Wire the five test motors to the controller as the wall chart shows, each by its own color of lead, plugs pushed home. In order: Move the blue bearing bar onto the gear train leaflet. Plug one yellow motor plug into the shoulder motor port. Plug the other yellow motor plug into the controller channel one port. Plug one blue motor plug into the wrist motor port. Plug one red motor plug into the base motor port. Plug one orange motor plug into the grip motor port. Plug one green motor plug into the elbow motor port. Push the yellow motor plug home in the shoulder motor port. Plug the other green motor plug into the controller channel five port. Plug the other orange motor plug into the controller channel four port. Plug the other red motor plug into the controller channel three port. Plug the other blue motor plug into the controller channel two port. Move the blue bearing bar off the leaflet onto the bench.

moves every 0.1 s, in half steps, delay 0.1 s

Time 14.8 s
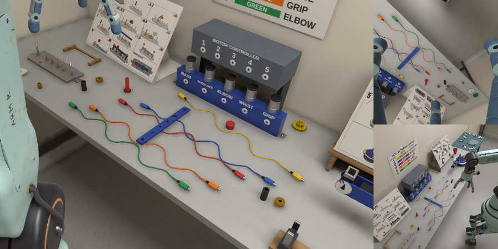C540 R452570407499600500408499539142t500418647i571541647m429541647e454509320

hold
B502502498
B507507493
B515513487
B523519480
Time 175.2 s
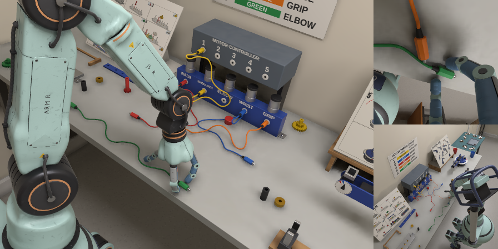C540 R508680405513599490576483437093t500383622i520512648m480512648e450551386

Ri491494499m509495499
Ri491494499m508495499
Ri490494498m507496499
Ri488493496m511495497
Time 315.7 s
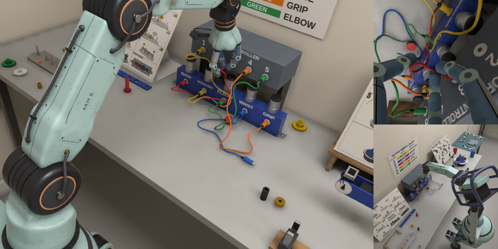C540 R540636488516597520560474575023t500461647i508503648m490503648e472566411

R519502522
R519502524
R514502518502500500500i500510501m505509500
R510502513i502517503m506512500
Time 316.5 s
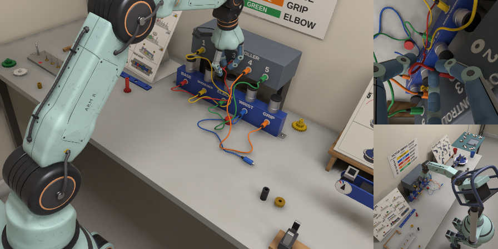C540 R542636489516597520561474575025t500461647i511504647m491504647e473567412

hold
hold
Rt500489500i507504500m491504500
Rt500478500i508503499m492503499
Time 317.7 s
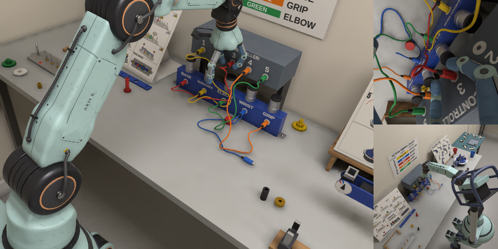C540 R541636489516597521561474575080t500409639i522514647m477514647e472567412

Rt500493497
Rt500493497
R500498500t500493496
R498482498t500493496
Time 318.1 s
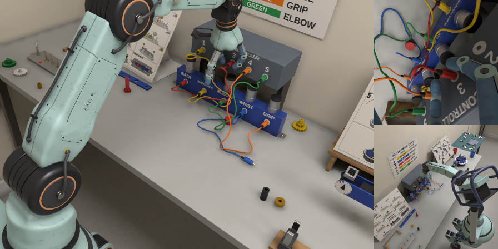C540 R541636489516597521560474575086t500399635i522514647m477514647e472567412

R495462493498500500500t500493496
R487446475496500502500t500494496
R477440459497500504500t500493494
R470448435497500504500t500492493
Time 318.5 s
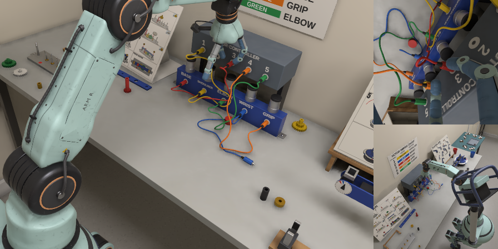C540 R540629486515597519561475576092t500390629i522514647m477513647e471565410

R470458417494500503500
R482474405
R498490402
R510498402498500502500
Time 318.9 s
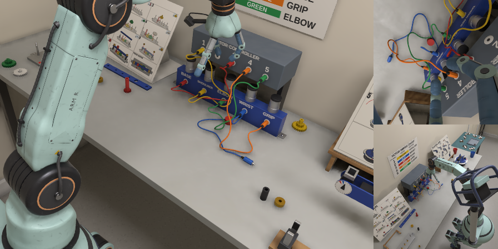C540 R534619467514598517561478576097t500383622i522514647m477513647e460555396

R515502409
R512504430
R508502451
R505502475
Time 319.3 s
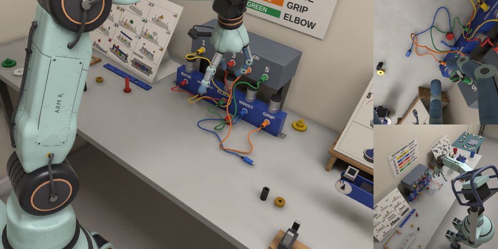C540 R537619450513598517561478576097t500383622i522514647m477513647e456553391

hold
hold
R500500500
Rt500519517
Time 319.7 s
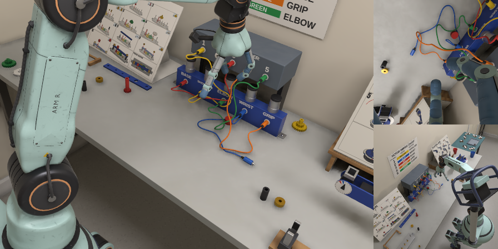C540 R537620447513598517561479576097t500383622i522514647m477513647e455553390

Rt500528522
Rt500525518
Rt500527514
Rt500529511
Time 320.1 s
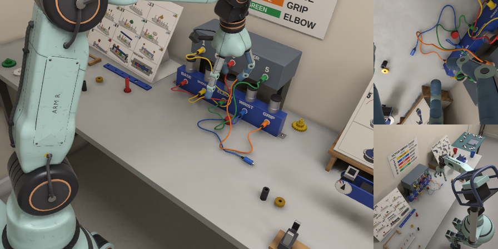C540 R538620447513598517561479576081t500407642i522514647m477513647e455553390

Rt500534508
Rt500535504
Rt500535500
Rt500534495
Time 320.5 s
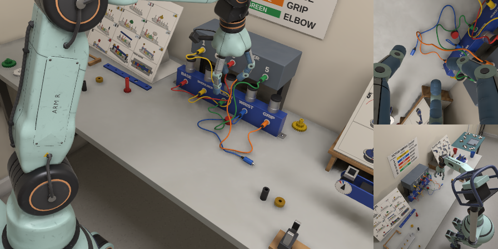C540 R538620447513598517561479576054t500448654i522514647m477513647e455553390

Rt500533491
Rt500531487
Rt500528483
Rt500526480
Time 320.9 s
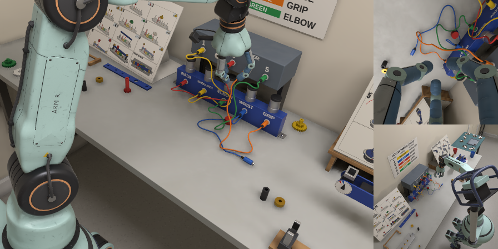C540 R538620447513598517561479576025t500492645i522514647m477513647e455553390

R501502496t500522477
R506508481t500518477
R513514460500500498500t500512482
R520524433502500498500t500505485
